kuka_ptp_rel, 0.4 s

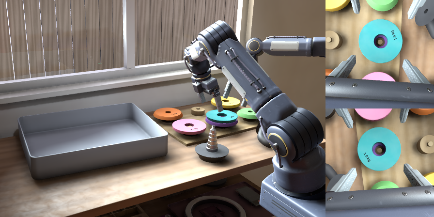R joints 12 61 51 65 -44 72 -55, 595 -39 117, 0 37 -93, 100 0 0, 106. L joints -1 50 14 66 -10 64 -76, 596 77 116, 0 -37 -93, -100 0 0, 106. Torso joints 469. Base. Camera -602 972 629, 82 -46 -34, -49 -87 2

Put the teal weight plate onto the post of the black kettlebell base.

R: PTP_REL {A1 0.42, A2 1.51, A3 -0.98, A4 0.71, A5 -0.71, A6 -2.13, A7 -0.23}
L: PTP_REL {A1 0.75, A2 1.33, A3 -0.18, A4 1.03, A5 -0.28, A6 -2.30, A7 -0.61}
